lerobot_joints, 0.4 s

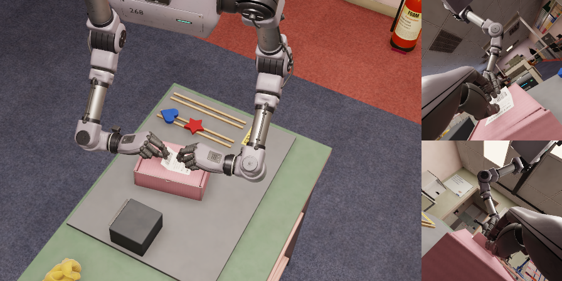R joints -22 -2 76 91 -94 -132, 109 11 109, 2 84 -54, -9 53 84, 0, tips 16 41 123, 21 52 126, 5 51 125, -12 43 55, -28 40 51. L joints -28 10 89 93 -88 -119, 111 81 110, -1 -72 -69, 1 69 -72, 12, tips 15 -33 125, 22 -61 125, 5 -61 125, -11 -40 66, -27 -37 59. Torso joints 794. Base. Camera 1208 355 1595, -62 -11 -77, -25 97 6
{"right_j1.pos": -22.2, "right_j2.pos": -1.5, "right_j3.pos": 75.6, "right_j4.pos": 90.7, "right_j5.pos": -94.3, "right_j6.pos": -131.6, "right_grip.pos": 0, "right_thumb_x.pos": 16.0, "right_thumb_y.pos": 41.4, "right_thumb_z.pos": 122.7, "right_index_x.pos": 20.9, "right_index_y.pos": 52.4, "right_index_z.pos": 126.0, "right_middle_x.pos": 5.0, "right_middle_y.pos": 50.6, "right_middle_z.pos": 125.2, "right_ring_x.pos": -11.8, "right_ring_y.pos": 43.2, "right_ring_z.pos": 55.5, "right_little_x.pos": -27.7, "right_little_y.pos": 39.9, "right_little_z.pos": 50.5, "left_j1.pos": -28.2, "left_j2.pos": 9.5, "left_j3.pos": 88.8, "left_j4.pos": 92.9, "left_j5.pos": -87.6, "left_j6.pos": -119.4, "left_grip.pos": 13, "left_thumb_x.pos": 15.0, "left_thumb_y.pos": -33.5, "left_thumb_z.pos": 124.6, "left_index_x.pos": 21.7, "left_index_y.pos": -60.7, "left_index_z.pos": 125.5, "left_middle_x.pos": 5.0, "left_middle_y.pos": -61.2, "left_middle_z.pos": 124.9, "left_ring_x.pos": -11.3, "left_ring_y.pos": -40.0, "left_ring_z.pos": 66.2, "left_little_x.pos": -27.0, "left_little_y.pos": -37.3, "left_little_z.pos": 59.5, "t1.pos": 793.6, "forward.pos": 0.0, "left.pos": 0.0, "turn_left.pos": 0.0}

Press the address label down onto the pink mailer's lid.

{"right_j1.pos": -22.2, "right_j2.pos": -1.7, "right_j3.pos": 75.6, "right_j4.pos": 90.6, "right_j5.pos": -94.2, "right_j6.pos": -131.7, "right_grip.pos": 0, "right_thumb_x.pos": 15.4, "right_thumb_y.pos": 50.5, "right_thumb_z.pos": 119.6, "right_index_x.pos": 19.9, "right_index_y.pos": 45.4, "right_index_z.pos": 123.4, "right_middle_x.pos": 5.0, "right_middle_y.pos": 44.9, "right_middle_z.pos": 122.2, "right_ring_x.pos": -11.6, "right_ring_y.pos": 43.3, "right_ring_z.pos": 55.5, "right_little_x.pos": -27.4, "right_little_y.pos": 39.5, "right_little_z.pos": 51.3, "left_j1.pos": -28.7, "left_j2.pos": 6.5, "left_j3.pos": 90.3, "left_j4.pos": 89.9, "left_j5.pos": -87.5, "left_j6.pos": -118.4, "left_grip.pos": 14, "left_thumb_x.pos": 14.8, "left_thumb_y.pos": -32.6, "left_thumb_z.pos": 124.2, "left_index_x.pos": 21.6, "left_index_y.pos": -60.7, "left_index_z.pos": 125.5, "left_middle_x.pos": 5.0, "left_middle_y.pos": -61.3, "left_middle_z.pos": 125.0, "left_ring_x.pos": -11.3, "left_ring_y.pos": -40.1, "left_ring_z.pos": 65.9, "left_little_x.pos": -27.0, "left_little_y.pos": -37.3, "left_little_z.pos": 59.2, "t1.pos": 793.6, "forward.pos": 0.0, "left.pos": 0.1, "turn_left.pos": 0.0}
